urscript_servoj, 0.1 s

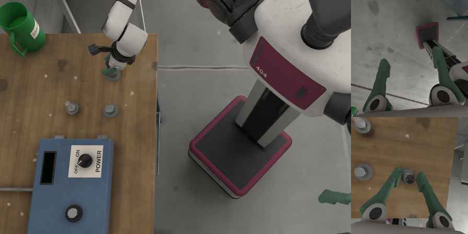R joints -10 72 120 -139 84 79, 332 -445 69, 31 -39 -87, -79 -61 0, 34. L joints 14 135 117 -43 84 -157, 271 287 368, 0 0 -100, 0 -100 0, 100. Torso joints 838. Camera 516 66 1050, -21 -23 -95, -71 70 -1
servoj([-0.1748, 1.2633, 2.1002, -2.4280, 1.4677, 1.3868]) # right
rq_move(168) # right
servoj([0.2490, 2.3568, 2.0456, -0.7543, 1.4627, -2.7383]) # left
rq_move(0) # left
set_torso([0.838])

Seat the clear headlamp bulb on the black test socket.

servoj([-0.1793, 1.4049, 2.1371, -2.3300, 1.4089, 1.4214]) # right
rq_move(102) # right
servoj([0.2493, 2.3531, 2.0458, -0.7571, 1.4640, -2.7367]) # left
